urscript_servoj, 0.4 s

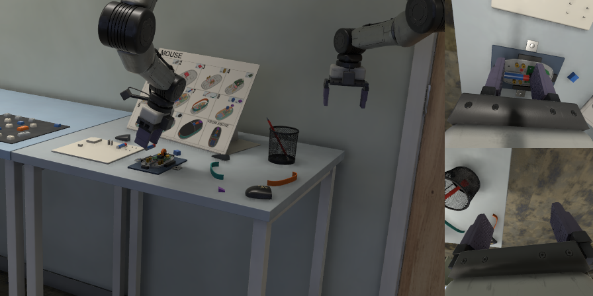R joints -57 7 2 133 5 -76 29, 54 -265 197, 0 0 -100, -43 -90 0, 94. L joints -29 30 -30 104 -14 -63 90, 171 279 75, 25 23 -94, 68 -73 0, 43. Torso joints 701. Base. Camera -1479 734 542, 89 -37 -27, -36 -93 6
servoj([-0.9886, 0.1174, 0.0325, 2.3176, 0.0903, -1.3310, 0.5076]) # right
rq_move(0) # right
servoj([-0.5078, 0.5169, -0.5291, 1.8224, -0.2502, -1.0973, 1.5780]) # left
rq_move(138) # left
set_torso([0.701])
set_base([0.000, 0.000, 0.0000])

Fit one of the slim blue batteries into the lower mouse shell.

servoj([-0.9888, 0.1171, 0.0323, 2.3189, 0.0901, -1.3316, 0.5075]) # right
servoj([-0.4915, 0.4910, -0.5431, 1.7311, -0.2789, -1.0377, 1.6095]) # left
rq_move(165) # left
